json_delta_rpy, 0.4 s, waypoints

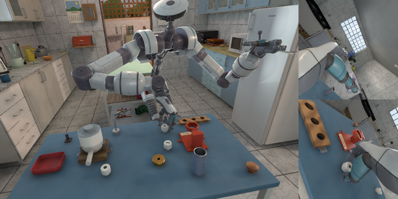R 545 -324 836, 7 -35 -93, 98 19 0, 35, tips 21 20 153, 21 96 155, 9 55 93. L 738 104 1262, 1 -99 17, -100 -2 -8, 119, tips 21 13 152, 30 -130 154, 6 -130 154. Camera 1193 -757 1388, -80 42 -44, 49 87 -5

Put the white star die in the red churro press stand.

{"right": {"position": {"x": 0.2, "y": -2.6, "z": 4.9}, "rotation": {"roll": 25.0, "pitch": 4.6, "yaw": -6.3}, "grip": 0.29, "thumb": {"thumb_x": -0.7, "thumb_y": 0.3, "thumb_z": 0.0}, "index": {"index_x": 0.3, "index_y": 0.8, "index_z": 0.0}, "middle": {"middle_x": -0.8, "middle_y": -0.1, "middle_z": -0.3}}, "left": {"position": {"x": 0.1, "y": -0.1, "z": 0.0}}}
